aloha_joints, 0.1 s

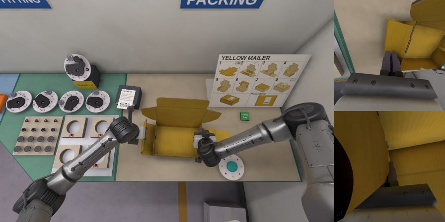R joints 52 41 -120 115 -7 -83 -54, 364 -218 67, 67 -17 -72, 25 97 1, 2. L joints 27 29 -60 109 40 -83 46, 399 75 120, 8 -23 -97, -27 -94 20, 3. Torso joints 511. Base. Head -11 69. Camera 215 -11 834, 36 -7 -93, -20 -98 0
[0.478, 0.504, -1.043, 1.900, 0.701, -1.450, 0.804, 0.03, 0.913, 0.714, -2.103, 1.999, -0.123, -1.449, -0.941, 0.03, 0.511, 0.000, 0.000, 0.000, -0.199, 1.198]

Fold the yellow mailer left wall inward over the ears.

[0.527, 0.391, -1.106, 1.831, 0.671, -1.624, 0.878, 0.45, 0.900, 0.703, -2.110, 1.980, -0.146, -1.458, -0.934, 0.00, 0.510, 0.000, 0.000, 0.000, -0.202, 1.197]
